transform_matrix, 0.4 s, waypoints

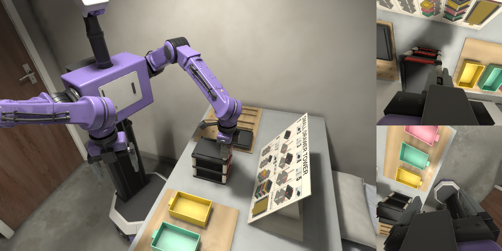R 474 -267 328, 0 0 -100, -58 -82 0, 94. L 621 95 197, 0 0 -100, 32 -95 0, 16. Base. Camera 941 -434 821, -55 57 -62, 75 65 -7
right matrix: 0.817 -0.576 0.000 0.474 -0.576 -0.817 0.001 -0.267 -0.001 -0.001 -1.000 0.328; gripper: 0.094
left matrix: 0.946 0.324 -0.002 0.621 0.324 -0.946 -0.001 0.095 -0.002 0.000 -1.000 0.197; gripper: 0.016
base: 0.000 0.000 0.000

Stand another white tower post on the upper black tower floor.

right matrix: 0.820 -0.572 -0.003 0.473 -0.572 -0.820 -0.001 -0.267 -0.002 0.003 -1.000 0.327
left matrix: 0.944 0.331 0.000 0.623 0.331 -0.944 0.001 0.096 0.000 -0.001 -1.000 0.194; gripper: 0.000
